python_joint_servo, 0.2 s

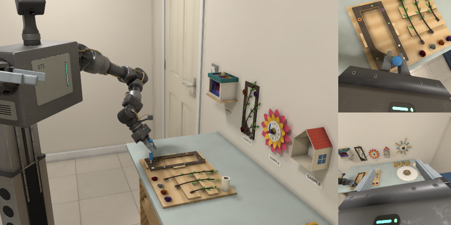R joints 0 74 61 136 -66 13 -76, 420 -405 605, 84 51 -19, 54 -83 15, 110. L joints 42 60 -90 131 -11 -72 -78, 421 298 103, 62 3 -78, 4 -100 0, 17. Torso joints 867. Base. Camera 951 -979 770, -31 89 -33, 94 33 0
right.servo_j([0.008, 1.297, 1.066, 2.366, -1.149, 0.228, -1.325])
right.gripper.move(0.110)
left.servo_j([0.733, 1.050, -1.568, 2.282, -0.195, -1.255, -1.353])
left.gripper.move(0.017)
torso.move(0.867)
base.move(0.000, 0.000, 0.000)

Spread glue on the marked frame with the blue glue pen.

right.servo_j([0.008, 1.296, 1.070, 2.369, -1.151, 0.229, -1.323])
left.servo_j([0.757, 1.073, -1.573, 2.310, -0.250, -1.256, -1.299])
left.gripper.move(0.011)
